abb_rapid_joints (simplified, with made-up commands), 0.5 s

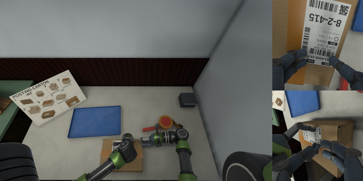R joints 8 -20 96 86 -98 76, 299 -37 180, -2 74 -67, 0 -67 -74, 14, tips 0 -16 146, 12 15 147, -12 16 147. L joints -53 -23 110 -36 -68 -113, 288 49 124, 0 0 -100, 100 10 0, 44, tips 0 31 146, 12 -30 147, -12 -30 146. Torso joints 783. Base. Head 0 55. Camera 104 0 1018, 57 0 -82, 0 -100 0
T_ROB_R: MoveAbsJ [7.5,-20.5,95.8,85.9,-97.6,75.8], v10, fine, tool0;
T_ROB_R: g_MoveTo 14.2;
T_ROB_R: Set_thumb [0.0,-16.1,145.8];
T_ROB_R: Set_index [11.5,15.0,146.7];
T_ROB_R: Set_middle [-11.5,15.5,146.5];
T_ROB_L: MoveAbsJ [-52.7,-23.3,109.8,-36.3,-67.5,-113.3], v10, fine, tool0;
T_ROB_L: g_MoveTo 44.1;
T_ROB_L: Set_thumb [0.0,31.4,146.0];
T_ROB_L: Set_index [11.5,-30.1,147.1];
T_ROB_L: Set_middle [-11.5,-29.6,146.3];
Set_torso [783.3];
Set_base [0.0,0.0,0.0];
Set_head [0.1,55.0];

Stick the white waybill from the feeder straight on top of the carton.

T_ROB_R: MoveAbsJ [7.5,-20.4,95.7,85.9,-97.6,75.9], v10, fine, tool0;
T_ROB_R: Set_thumb [0.0,-16.0,145.9];
T_ROB_R: Set_index [11.5,15.4,145.9];
T_ROB_R: Set_middle [-11.5,15.2,146.4];
T_ROB_L: MoveAbsJ [-52.6,-23.1,108.3,-36.5,-66.4,-112.6], v20, fine, tool0;
T_ROB_L: Set_thumb [0.0,30.9,145.2];
T_ROB_L: Set_index [11.5,-29.7,147.0];
T_ROB_L: Set_middle [-11.5,-30.2,146.9];
Set_base [0.0,-0.1,0.0];
